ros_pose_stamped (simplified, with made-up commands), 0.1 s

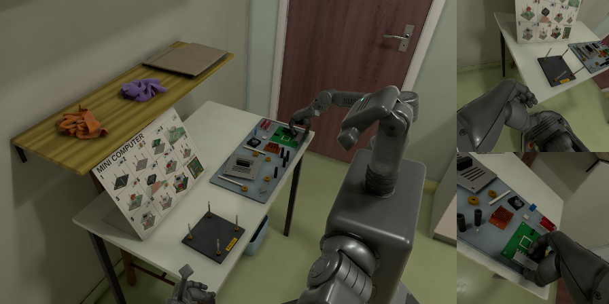R 384 -624 47, -6 0 -100, 100 1 -6, 31, tips 15 24 124, 24 70 125, 6 70 125, -10 40 66, -21 39 60. L 331 254 96, -42 -66 -63, -90 23 37, 20, tips 15 -29 124, 21 -64 125, 4 -64 125, -12 -65 122, -27 -67 109. Base. Camera 43 653 990, 37 -67 -64, -87 -49 0
right_pose: {position: {x: 0.3840, y: -0.6244, z: 0.0466}, orientation: {x: -0.704, y: -0.709, z: 0.022, w: 0.024}}
right_gripper: {position: 0.0307}
right_thumb: {thumb_x: 0.0149, thumb_y: 0.0239, thumb_z: 0.1241}
right_index: {index_x: 0.0237, index_y: 0.0695, index_z: 0.1252}
right_middle: {middle_x: 0.0063, middle_y: 0.0696, middle_z: 0.1255}
right_ring: {ring_x: -0.0098, ring_y: 0.0401, ring_z: 0.0663}
right_little: {little_x: -0.0215, little_y: 0.0392, little_z: 0.0597}
left_pose: {position: {x: 0.3313, y: 0.2540, z: 0.0960}, orientation: {x: 0.613, y: -0.661, z: 0.107, w: 0.419}}
left_gripper: {position: 0.0196}
left_thumb: {thumb_x: 0.0153, thumb_y: -0.0293, thumb_z: 0.1243}
left_index: {index_x: 0.0209, index_y: -0.0640, index_z: 0.1251}
left_middle: {middle_x: 0.0041, middle_y: -0.0639, middle_z: 0.1255}
left_ring: {ring_x: -0.0124, ring_y: -0.0648, ring_z: 0.1217}
left_little: {little_x: -0.0274, little_y: -0.0669, little_z: 0.1091}
base: {forward: 0.0000, left: 0.0000, turn_left: 0.000}

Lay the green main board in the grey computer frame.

right_pose: {position: {x: 0.3842, y: -0.6245, z: 0.0409}, orientation: {x: -0.701, y: -0.712, z: 0.026, w: 0.025}}
right_gripper: {position: 0.0304}
right_thumb: {thumb_x: 0.0151, thumb_y: 0.0237, thumb_z: 0.1241}
right_index: {index_x: 0.0236, index_y: 0.0688, index_z: 0.1251}
right_middle: {middle_x: 0.0063, middle_y: 0.0700, middle_z: 0.1254}
right_ring: {ring_x: -0.0097, ring_y: 0.0402, ring_z: 0.0657}
right_little: {little_x: -0.0212, little_y: 0.0395, little_z: 0.0595}
left_pose: {position: {x: 0.3313, y: 0.2538, z: 0.0961}, orientation: {x: 0.613, y: -0.661, z: 0.107, w: 0.419}}
left_gripper: {position: 0.0195}
left_thumb: {thumb_x: 0.0153, thumb_y: -0.0295, thumb_z: 0.1243}
left_index: {index_x: 0.0209, index_y: -0.0637, index_z: 0.1256}
left_middle: {middle_x: 0.0041, middle_y: -0.0638, middle_z: 0.1255}
left_ring: {ring_x: -0.0124, ring_y: -0.0653, ring_z: 0.1217}
left_little: {little_x: -0.0273, little_y: -0.0667, little_z: 0.1090}
base: {forward: 0.0001, left: -0.0001, turn_left: 0.000}
